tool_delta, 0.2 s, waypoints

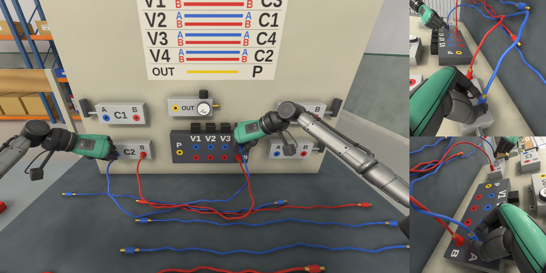R 131 330 533, 1 85 53, -100 0 2, 1, tips 15 35 124, 16 58 126, 6 45 63, -10 44 55, -22 42 50. L -339 360 519, 2 75 66, -100 0 4, 2, tips 18 -34 124, 15 -58 127, 7 -45 63, -10 -44 56, -23 -42 51. Base. Head 0 22. Camera 501, 0 46 89, 100 0 0

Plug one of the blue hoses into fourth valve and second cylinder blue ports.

R499500500500500500499t506535481i508464480m500500500r500500500l500500500 L502500498500500500498t499481493i503520492m500500500r500500500l500500500 B500500500
